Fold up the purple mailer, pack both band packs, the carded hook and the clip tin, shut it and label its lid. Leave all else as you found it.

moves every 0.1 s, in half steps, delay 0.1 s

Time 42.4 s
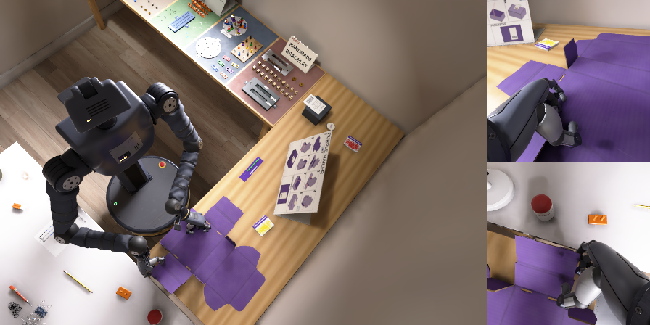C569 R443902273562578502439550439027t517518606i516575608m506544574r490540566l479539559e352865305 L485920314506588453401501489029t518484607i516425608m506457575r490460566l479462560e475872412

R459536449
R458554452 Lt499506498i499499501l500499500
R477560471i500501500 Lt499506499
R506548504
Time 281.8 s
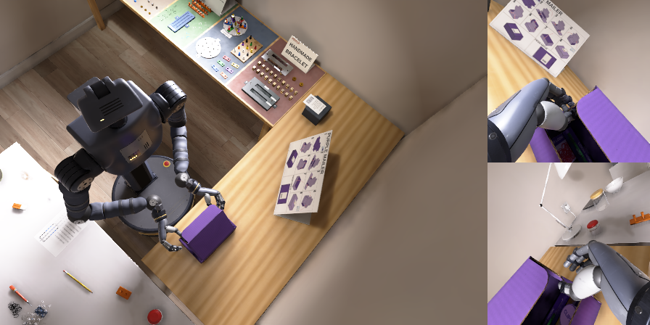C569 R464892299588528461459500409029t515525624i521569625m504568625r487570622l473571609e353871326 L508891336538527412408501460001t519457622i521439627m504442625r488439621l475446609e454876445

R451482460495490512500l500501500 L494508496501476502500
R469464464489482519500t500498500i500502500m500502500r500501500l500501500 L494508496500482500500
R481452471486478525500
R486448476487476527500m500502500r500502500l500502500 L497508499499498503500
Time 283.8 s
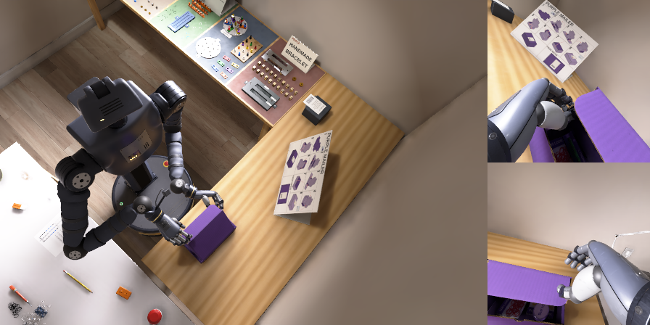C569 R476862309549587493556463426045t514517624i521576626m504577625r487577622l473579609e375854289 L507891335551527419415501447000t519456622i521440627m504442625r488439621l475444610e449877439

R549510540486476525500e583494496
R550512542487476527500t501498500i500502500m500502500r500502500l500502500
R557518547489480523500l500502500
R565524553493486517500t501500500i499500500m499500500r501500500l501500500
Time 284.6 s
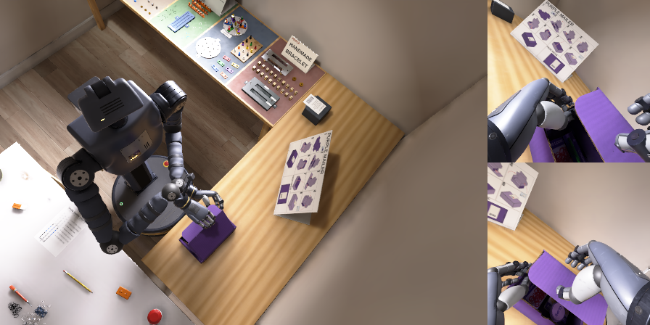C569 R495871325528596490579471446046t515516624i521577626m504578625r487578622l473580609e401855295 L508891336551527419415501447000t519456622i521440627m504442625r488439621l475444610e449877439

R508526503t500504500i500497500m500499500r500494500l500495500
Rt500499500i500498500r500499500l499500500
R499506503t501503500m500499500r500496500l500497500
Rt501507499i500496499m500498499
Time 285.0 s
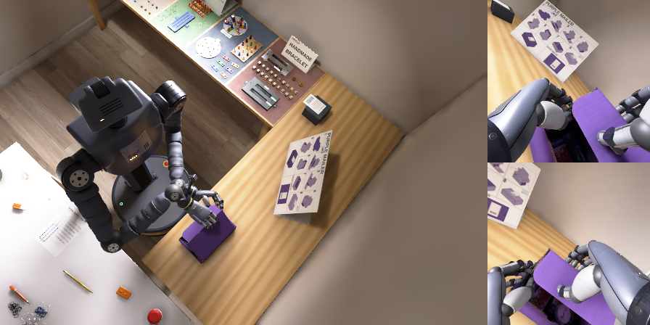C569 R497875326528595489579471446045t515518624i521579626m504578625r487575622l472577609e401856296 L507891336551528419415501447000t519456622i521440627m504442625r488439621l476444610e449877439

Lt500494498i500503499m500503499l492501500
Rm500498500 L499506498t500498500i500501500m500501500l498500500
L500504500t500501500i500499500m500499500r500499500l500499500
Ri500496500m500498500l500498500 L504502503t500502500i500498500m500498500r500497500l500498500
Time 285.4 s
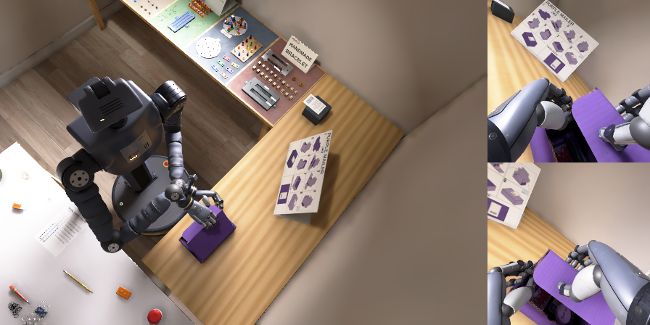C569 R497875326528595490579471446038t516524623i521578625m504576625r487573622l473575609e401856296 L507892336551528419415501447001t518457623i521440627m504442625r488439621l478444609e449877439

Rt499499500 Lt500499500i500501500m500500499r500501500l497500500
Ri500498500m500499500 L504498503t500500499i500499500m500499500r500499500l497499500
Rt499497500r500499500 L504498503t500503500i500496500m500496500r500497500l498496500
Rt500497501 L504500504t498511501i500493499m500492500r500493500l495481500
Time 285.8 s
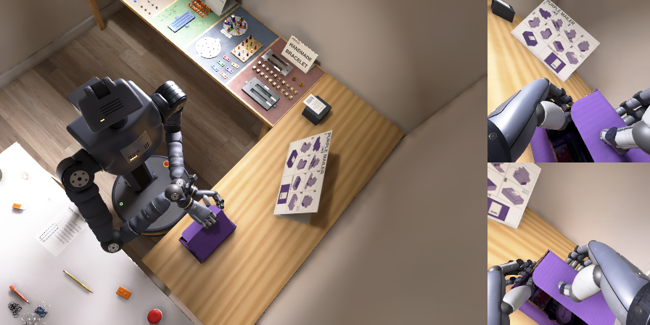C569 R497876326528595490579471446038t515524623i521576625m504575625r488573622l473573609e401856296 L508892336551528419415500447003t518458623i521439627m504440625r488438621l476443609e449877440

Ri500499500 L504500504t498508501i500498499m500496500r500499500l497490499
Lt498511501i500497499m500496500r500497500l498492499
Rt500499500 L500498504r500500501l499500500
L495500512t499507501m500498500r500498500l499499500
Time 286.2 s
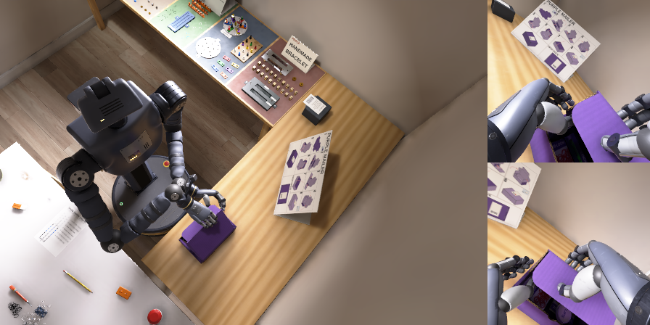C569 R497876326528595490579471446040t515521624i521577625m504575625r488572622l473573609e401856296 L509892337551528418415500447019t516468624i521434626m504434625r488433621l473430609e449877440

L488502521t499505500i500497500m500497500r500498500l499498500
L488502538t499504500r500498500l500498500
L494502550t499503500r500498500
L514502558502502499500
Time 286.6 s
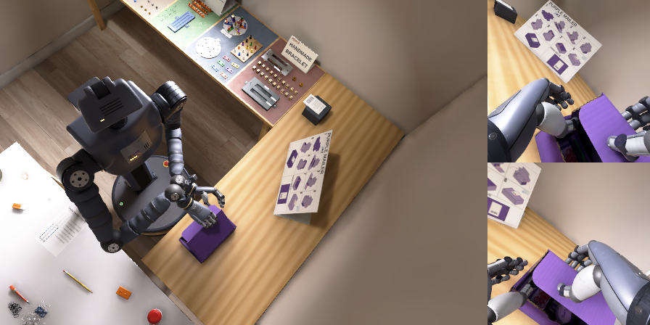C569 R497876326528595490579471446041t515520624i521577625m504575625r488572622l473573609e401856296 L507892343551528419415500447029t515475624i521431626m504431625r488431621l472428609e448875448

L531500558504506500500t500503500i500497500m500497500r500497500l500497500
L538498539512516501500t500503500e545482558
L534496519519524502500t500504500i500496500m500496500r500496500l500497500e559482551
L532494506521530503500t500504500m500497500r500497500l500497500e568480542
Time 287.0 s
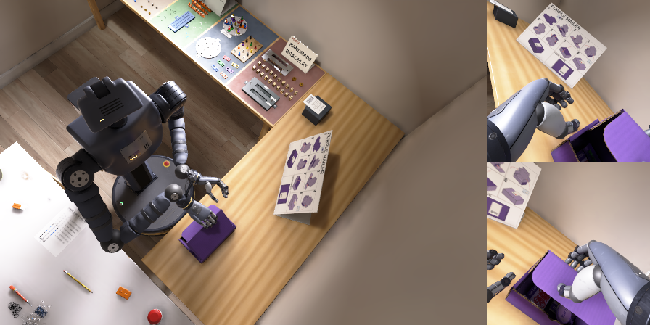C569 R497876326528595490579471446041t515520624i521577625m504575625r488572622l473573609e401856296 L512892353544533417411503454034t515478624i521428626m504428625r488428622l473425609e456871460

L530494503523532502500t500504500i500497500m500496500r500496500l500497500e573478539
L531494500523532502500t500504500i500497500m500496500r500496500l500496500e581474533
L531496495524530504500t500503500i500496500e589468527
L531496491524530504500t500504500i500496500m500496500r500496500l500496500e596464517
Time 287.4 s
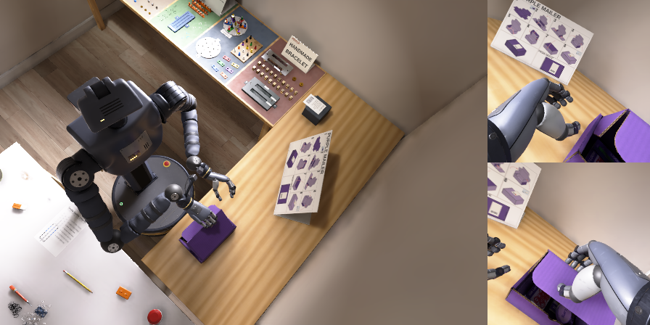C569 R497876326528595490579471446041t515520624i521577625m504575625r488572622l473573609e401856296 L518891353524548415403507477043t515482624i521424626m504424625r488423621l473421609e473866467

L529498487523532502500i500496500e597460510
L529500481521532503500t500505500i500496500m500496500r500496500l500496500e595458502
L527500478522530504500r500497500
L522502473524532504500t500505500i500496500m500496500r500496500l500496500
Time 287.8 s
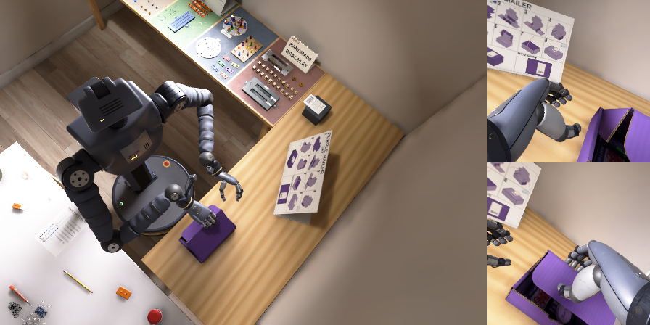C569 R497876326528595490579471446041t515520624i521577625m504575625r488572622l473573609e401856296 L524892350504562422400507501052t515487624i521420626m504420625r487419621l473417609e493857467

L519502470523532502500r500497500l500497500
L515502468523532502500t500504500i499495500m500495500r500495500
L512502467524530504500l500497500
L512502465524530504500t501505500i500495500m501495500r500495500l500496500
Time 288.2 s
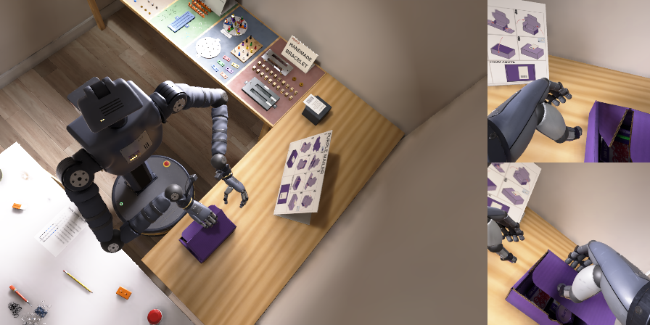C569 R497876326528595490579471446041t515520624i521577625m504575625r488572622l473573609e401856296 L527893344486575435403503525061t514491624i521415626m503415625r487414622l473413609e509849461

L509504464523532502500l500496499
L506506463523532502500t500505500i500496500m500496500r500496500l500496499
L504506464523532502500i500497500m500497500r500497500
L502506463524532504500t500505500i500496500m500496500r500496500l500496499
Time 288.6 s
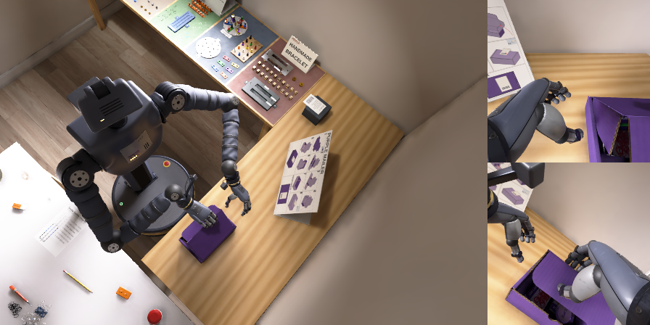C569 R497876326528595490579471446041t515520624i521577625m504575625r488572622l473573609e401856296 L528894337471584454411495546071t515496624i521410626m504410625r487410622l473408608e520842450

L501506462524532504500i500496500m500496500r500496500
L498508461523530502500t500504500i500496500m500496500r500496500l500497499
L495510464521530503500t500503500i500497500m500497500r500497500
L489512470519526502500l499497499
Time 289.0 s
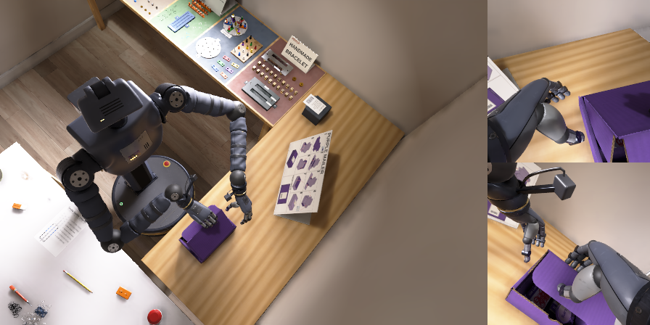C569 R497876326528595490579471446041t515520624i521577625m504575625r488572622l473573609e401856296 L528896330462589477424484563080t515501624i521405626m504406625r487405622l473405607e525838435

L486516476514520502500
L480520483507510501500
L478522491t500498500i500502500m500501500r500502500l500501501
L482524496t500493501m500502500
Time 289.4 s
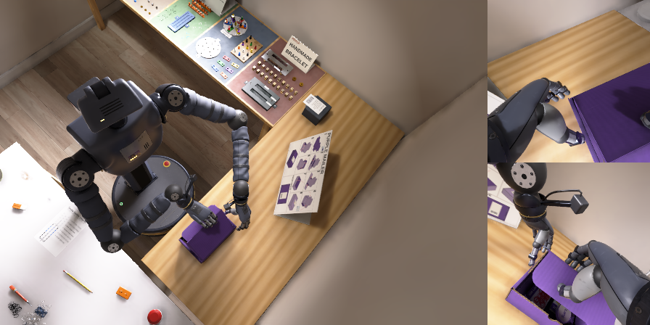C569 R497876326528595490579471446041t515520624i521577625m504575625r488572622l473573609e401856296 L525900325458590489433477570083t515502624i521404626m504405625r487404622l472403606e525840428

L489522501500500500500t500498500e498504496
L495516503t501491501i500502500m500502500
Lt500498500i500500499m499500500
Lt500498500m500499500
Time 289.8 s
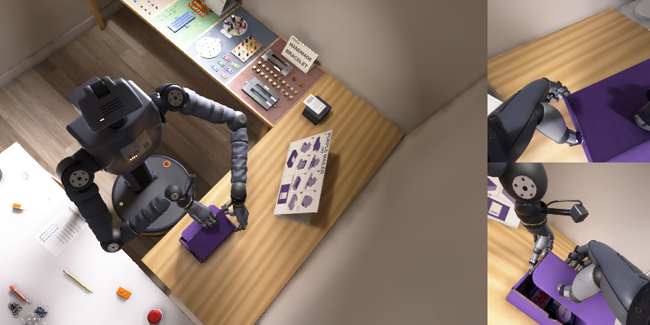C569 R497876326528595490579471446041t515520624i521577625m504575625r488572622l473573609e401856296 L523902325458590490433477571080t515502624i521407626m504407625r487406622l472405607e525839427

Li500499500m500499500
R500502500499500498500m500501500
R496510502492500488500t500499500l500501500 Lt500497501
R493520504485500479500t500501500i501500500r500502500l500502500 Lt499496501
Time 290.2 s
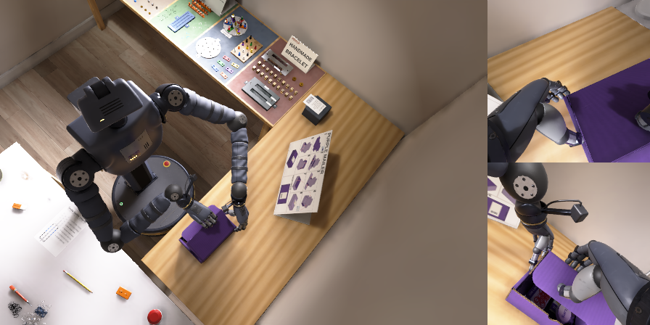C569 R497876326529595489578469446042t515520624i521577625m504576625r488572622l473573609e400857296 L523902325457590490433476571081t515502624i521406625m504406625r487406622l472405607e525839427

R490526507482500473500t500499500i500498500m500499500r500504500l500504500
R490528507481500471500i500500501m500498500r500499500l500502500
R491528504479500472500t501508499i500496500r500498499l500498500e466516513 Lt499496501
R493528504479502472500t502519496i500490498m500496499r500497499e472514512 Lt500495501
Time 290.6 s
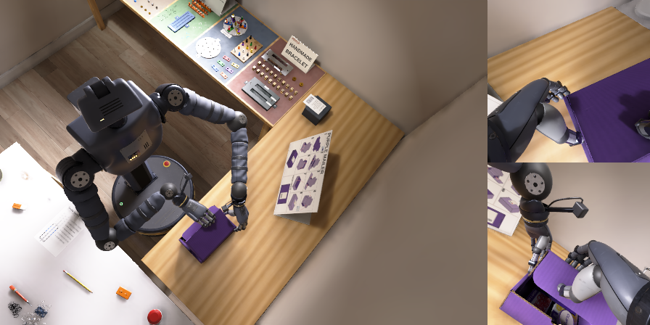C569 R495880327547585477570448452042t515520624i521577626m504575625r488573622l473576609e392861299 L523902325457590490433476571080t515501624i521406625m504406625r487406622l472405607e525839427

R492528502481500471500t503531491i499483496m500493498r500495499
R494528501481500471500t503533487i499481495m500491497
R494528501481500471500t501520493i499485497
R492530502479500472500t499507499i500485497m501492499r500498500l500495500
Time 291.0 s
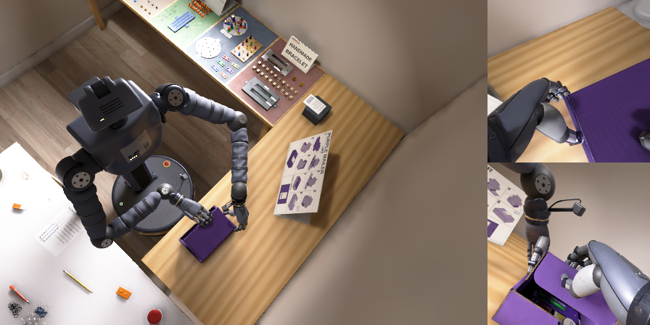C569 R495884328563570466557428460010t518545618i521569624m504569623r488568621l473573609e387864302 L523902325457590490433476571080t515501624i521406625m504406625r487406622l472405607e525839427

R489534501479500472500t498497503i500490499m500496501l500494500 Lt499495500
R489536501483502475500t498494503i500493499l500493500e502510517
R495526498489502483500t497492503i500497500m500500501e505506511
R500512496t497492503i500499500 Lt499495501
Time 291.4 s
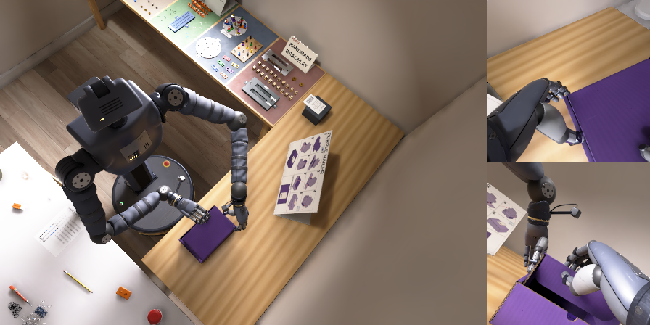C569 R493890329575552458542414470010t517540621i521565625m504566624r488567621l473567609e387867306 L523902325457590490433476571080t515501624i521406625m504406625r487406622l472405607e525839427

Rt498494502i499500500m500501500r500501500
Rt499495501i500501500m500502500 Lt499494501
Rt499496501
Ri500501500m500501501r500501501
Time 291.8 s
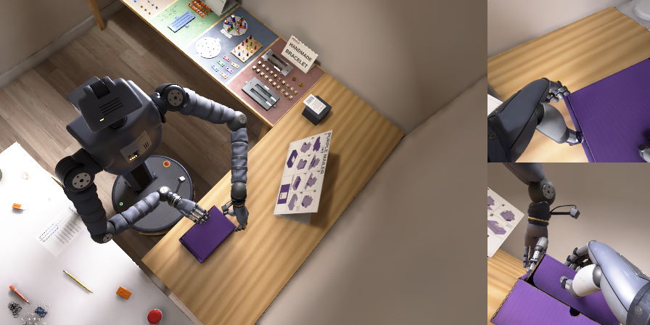C569 R493890329575550457541414471020t516533623i521567625m504567624r488568621l473566609e387867306 L523902325457590490433476571080t515501624i521406625m504406625r487406622l472405607e525839427

Rt499497501
hold
Rt500498500
Rr500499500
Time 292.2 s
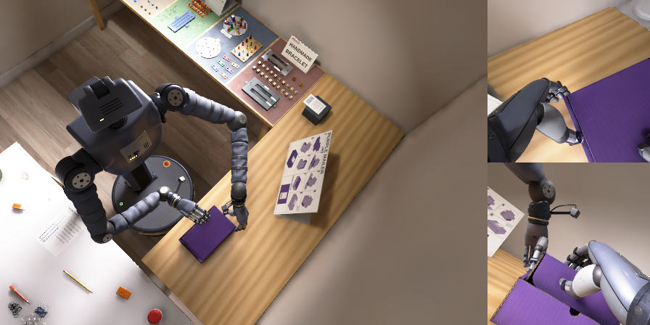C569 R493890329575550457541414471024t515530624i521568625m504568625r487569622l473566609e387867306 L523902325457590490433476571080t515501624i521406625m504406625r487406622l472405607e525839427

R501504497501500502500
R496514502503500505500t500501500r500500499 Lt499493501
R494522505507500510500t500499500i500501500m500502500r500502500l500502500
R494520505510500515500t499498500i500502500m500503500r500504500l500503500
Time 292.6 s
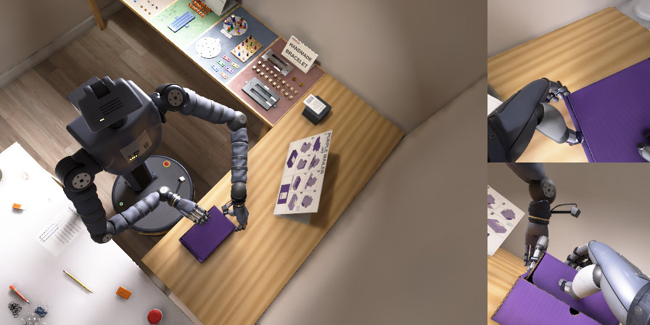C569 R492892330574553458543415470026t516528624i521570625m504569626r487568621l473566609e386867306 L523902325457590490433476571080t515501624i521406625m504406625r487406622l472405607e525839427

R495510503511500517500t499499500i500501500m500501500r500502501l500502500
R496504502511498517500t499498500i500501500m500501500r500502500l500502500 Lt499493500
R496502502513498516500t499494501i500503500m500503500r500505500l500505500
R496502502513500516500t500490500i500508500m500507499r500507500l500511500
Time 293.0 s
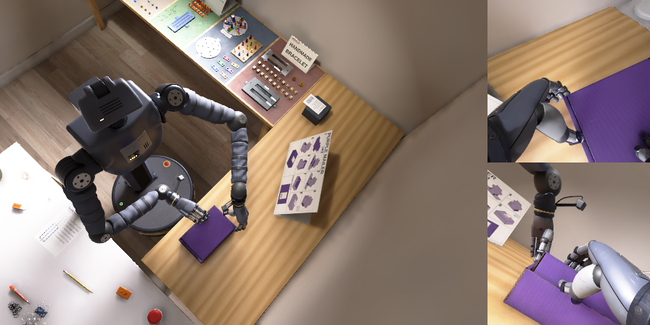C569 R491894331567564463553424464032t515526624i521573625m504573626r487572622l473569609e384867305 L523902325457590490433476571080t515501624i521406625m504406625r487406622l472405607e525839427

R496506502511500517500t500494500i500505500m500504499r500503500l500507500
R496514504509500513500t500494500i500507500m500505499r500503500l499507500
R496524504506500508500i500505499e501500502
R496536504t500497500e503502505 Lt499492501
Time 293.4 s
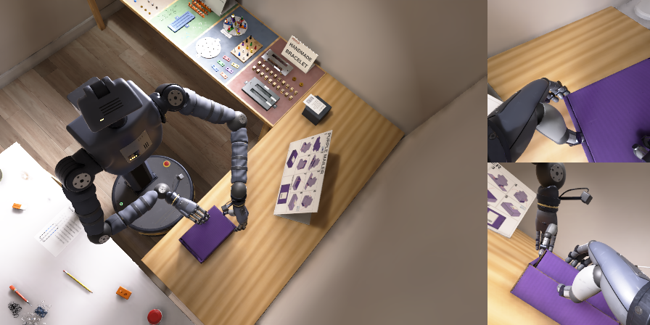C569 R489896332560573468561432458048t515518624i521581625m504580625r487578622l473578609e384867306 L523902325457590490433476571080t515501624i521406625m504406625r487406622l472405607e525839427

R496542504i499500500l500501500
R497544504i500495501
R498538501m500498500
R500524500i500496500r500499499
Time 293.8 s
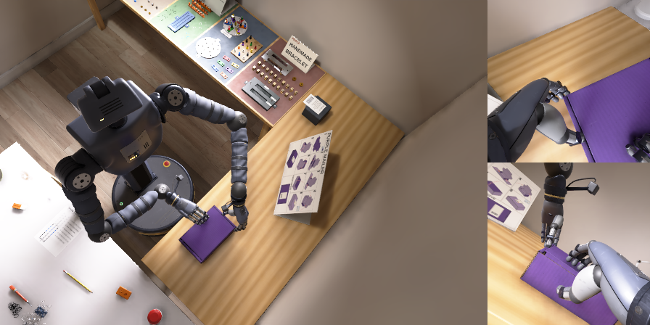C569 R488905333559574468561433458051t515516624i521581625m504582625r487579622l472580609e384868308 L523902325457590490433476571080t515501624i521406625m504406625r487406622l472405607e525839427

Ri500497500m500497500
Rm500495500 Lt499492501
Ri500496500 Lm500501500
Rm501493500
Ri500495499r500498500
R500504500m501492500
R492484506i500495499m501491500 Lt499492501
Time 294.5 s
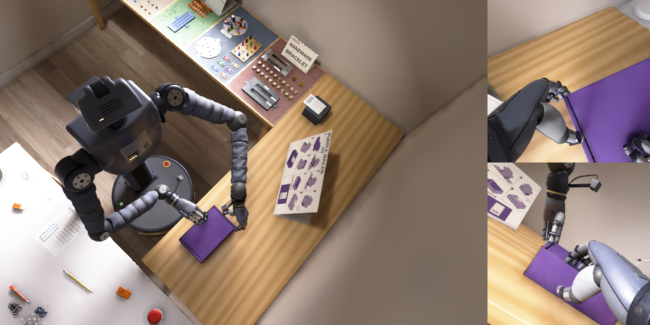C569 R488905333560573468560432458050t515516624i521579625m504583625r487579621l473580609e384868308 L523902325457590490433476571080t515500624i521406625m504406625r487406622l472405607e525839427

R483460511502500504500i500498500m500497500l500498500e490496489 Lt499493501i500499500m500499500r500498500l500499500
R473434496501504502500t500508499i500497500m499500500l500499500e483490479 L499506503
R467424474498508501500t501500500i500501501m499500500r500499500l500499500e476486474 L499496503t499496502i500496500m500496500r500496500l500497499
R463432445496520502500t500504500i500498500m500497500e473486478 L504480503
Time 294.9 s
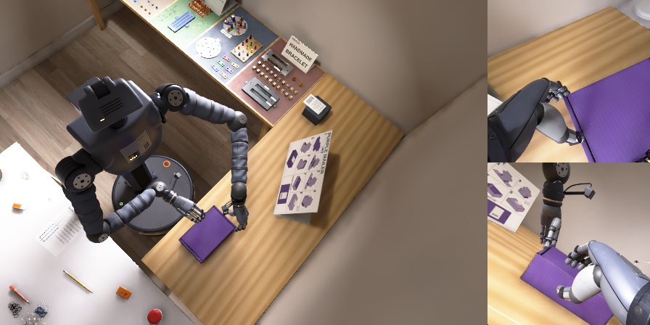C569 R484896333558574467561433457042t515519624i521575625m504578625r487578621l473579609e380866304 L523901326457590490433476571079t515499625i521405626m504405625r487404622l472404607e526839428

R462446425493532504500t500499500i500500501r500498500l500498500e479490484 L508466503498500496500t499498501i500499500m500499500r500499500l500499499
R463460413493538504500t500504500i500498500m500500499e483492488 L509456504497504495500t500502499
R463468409491538504500t499500500i500499500m500499500r500498500l500498500e486492489 L505454506497506495500t501504498i500504500m500504500r500504500l500501501
R463476404491538504500e487492488 L502462504499510494500t501503499l500502501
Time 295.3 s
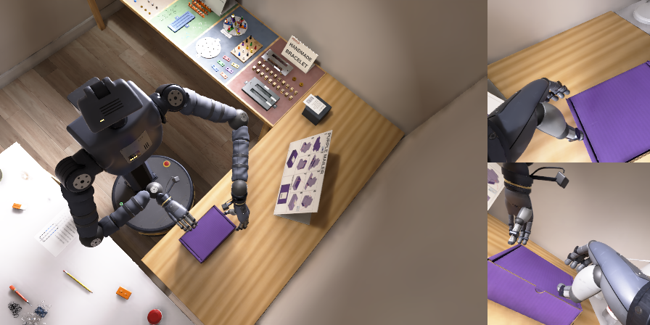C569 R475885316547574452551433447039t515521624i521574626m504575625r487576621l473577609e376864301 L524894326460591490434478572080t514498626i521404626m504403625r487402622l472403606e528835430

R464480402490538503500t500500501i500499500m500497501r500498500l500498500e492492488 L501474502498514492500t501499500i500503500m500502500r500505500l500504502
R469484402490540503500t501505500i500497500m500500499e496492488 L498482501498514492500t501483501i500510501m500506500
R469486402491540504500t500502500i500498500m500498500r500498500l500498500e499490489 L499480503498514492500t500497500i500504500m500505500r500505500l500505502
R469490402491538504500t500507498i500495499m500497499e501490488 L497480504498514492500t500500499i500503500m500505500
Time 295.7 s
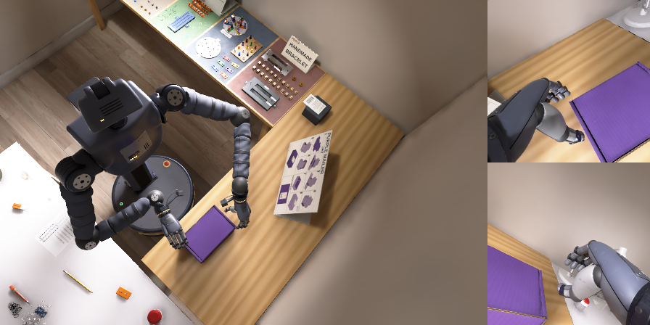C569 R467880294529571436537430439036t515523625i521572625m504574625r487574621l473576609e374862298 L524888327464593492440483578067t515492626i521411626m504408625r487408622l472406607e529833431

R469492399491538504500t500499500i500499500m500497501r500498500l500498500 L497480504498514492500t500503499i500501499m500505500r500505500l500505501
R471494398491538504500t500503500i500498500m500501500e502504504 L496480504498514492500i500503499l500503501
R471496398493540504500t500498501i500500501m500499501r500498500l500498500e504508512 L496480504498512492500t500497500i500504500m500505500r500505500l500504500
R470500401493538504500t500505499i500497499m500498499e509514518 L496482504499512494500t500496500i500504500l500503500
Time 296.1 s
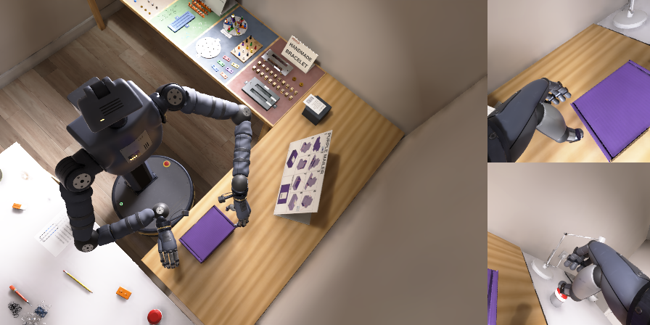C569 R460879272507568427521427435031t515525624i521570625m504572625r487572621l473574609e374862298 L524884328469595495447488584065t515494625i521414625m504414625r487413622l473411609e530830432

R472500404490536503500t500499500i500499500m500497500r500498500l500498500 L495480503498514492500i500505500m500505500r500505500l500505500
R477504424493528504500i500501500 L495482503498514492500t500497500r500504500
R487504448495520503500i500502501 L493482504498514492500t500496500i500505500m500505500r500505500l500505500
R495504476i500501500 L494482505498514492500r500504500
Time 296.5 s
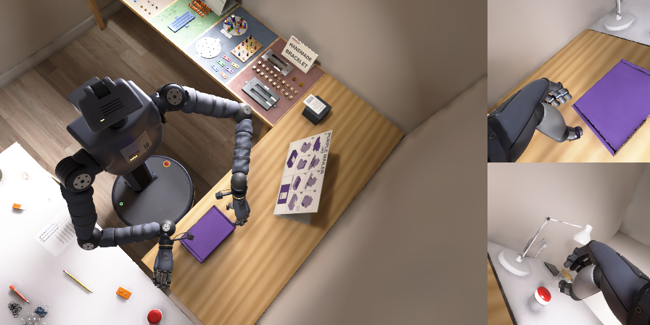C569 R454879254488564424507424435029t515525624i521569625m504569625r487570621l473572609e378863299 L523880329474597496455492589056t515490625i521419625m504419625r487419622l473417609e531828433

L494480505498514492500t500496500i500505500m500505500r500505500l500505500
R498498501500500500500 L491480504498514492500t500496500
L489482505498514492500t500496500i500505500m500505500r500505500l500505500
L489482505498514492500t500495500i500504500m500504500
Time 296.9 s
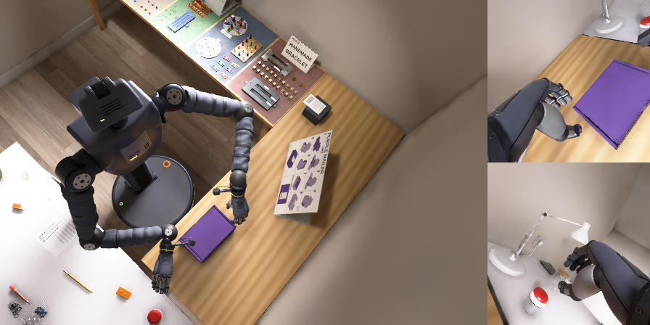C569 R453879252486563424506424436030t515524624i521569625m504569625r487570621l473572609e378863299 L522876330480598497464495593046t515485625i521424625m504424625r487424622l473422609e532826434

L491482504499514494500t500495500i500504500m500505500r500505500l500505500
L491482504499514494500t500495500i500504500m500504500r500504500
L489484505498514492500t500495500i500504500m500505500r500505500l500505500
L487484506498512492500t500495500i500504500r500504500
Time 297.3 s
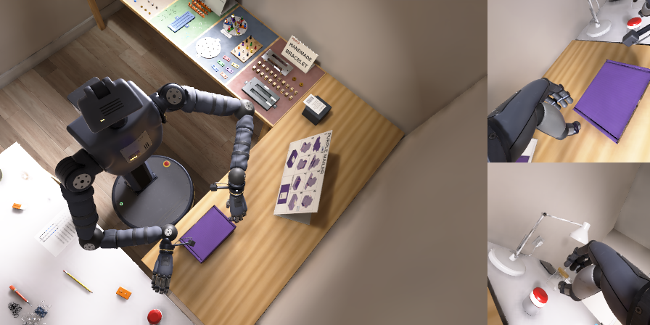C569 R453879252486563424506424436030t515524624i521569625m504569625r487570621l473572609e378863299 L520872331485599498474498597035t515480625i521430625m504430625r487429622l473427609e532825435

L489484505498512492500t500494500i500503500
L495490503t500490498i500504499m500503499
Lt501481495i500509498m500505499
Lt499500500i500500501m500500501
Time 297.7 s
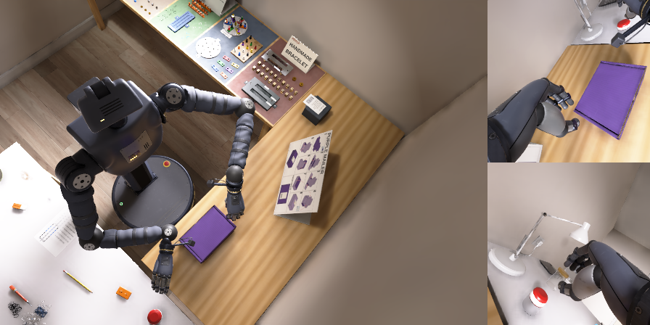C569 R453879252486563424506424436030t515524624i521569625m504569625r487570621l473572609e378863299 L518870332490599498481500598022t515471624i521434625m504434625r488433622l473430609e533824436

Lt499505501i500497501m500498500
Lm500497500 B500500501
Lt500504501m500499500 B500500504
B500500510
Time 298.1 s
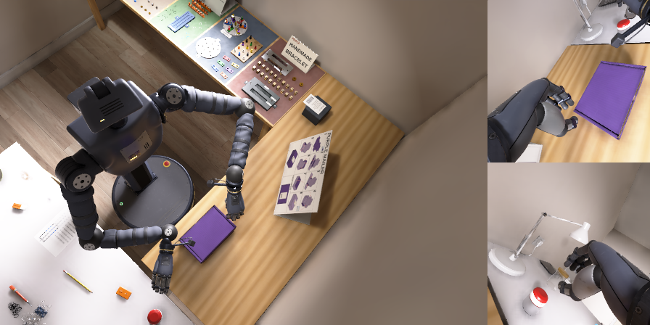C569 R454879252486563424506424436030t515524624i521569625m504569625r487570621l473572609e378863299 L518870332490599498480500598024t514472624i521433625m504433625r488433622l473430609e533824436

B500500518
B500500525
R503500501 L502500504 B500500532
B500500538
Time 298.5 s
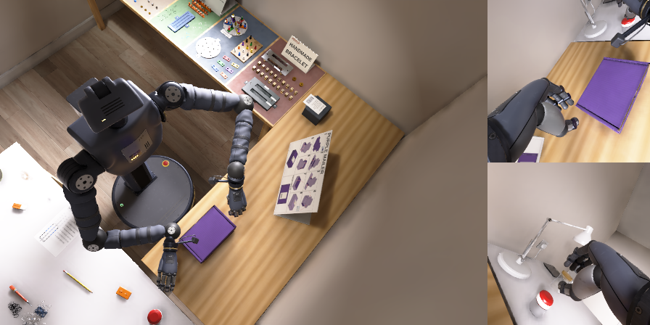C569 R462879255490563423510424436030t515524624i521569625m504569625r487570621l473572609e385863297 L522870338490599497475500597025t515473624i521433625m504433625r488433622l473430609e530824445

R501500502 B500500545
R501500502 B500500551
B500500556
L499500503 B500500561
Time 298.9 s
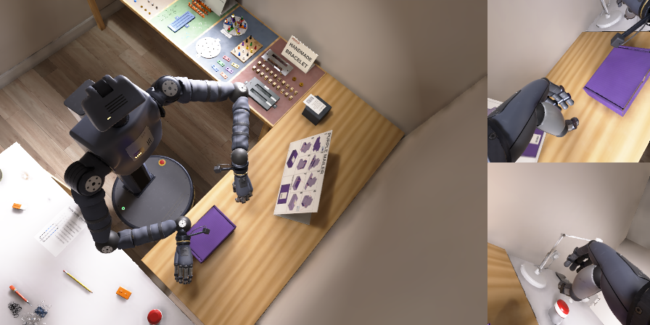C569 R482879264501563423518424438030t515524624i521569625m504569625r487570621l473572609e401863296 L529870356490599496462500592025t515473624i521433625m504433625r488433622l473430609e522824463

R501498502 B500500566
B500500571
B500500575
B500500578
